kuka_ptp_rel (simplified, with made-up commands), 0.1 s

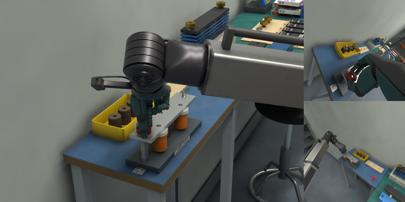R joints -47 101 190 -38 -101 86, 583 411 98, 0 -1 -100, 69 -72 1, 24, tips 15 27 121, 23 67 123, 6 65 122, -8 30 69, -17 31 62. Torso joints 465. Base. Camera -22 962 575, 65 -61 -45, -70 -71 -4

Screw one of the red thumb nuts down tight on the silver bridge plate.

PTP_REL {A1 0.01, A2 -0.22, A3 11.6, A4 -0.04, A5 -3.46, A6 4.80}
GRIP(7.0)
SET_thumb({thumb_x 0.5, thumb_y 2.5, thumb_z -1.1})
SET_index({index_x -0.1, index_y -1.4, index_z -0.5})
SET_middle({middle_x 0.0, middle_y -1.1, middle_z -0.6})
SET_ring({ring_x 0.0, ring_y 0.1, ring_z -1.2})
SET_little({little_x 0.0, little_y -0.4, little_z -1.6})
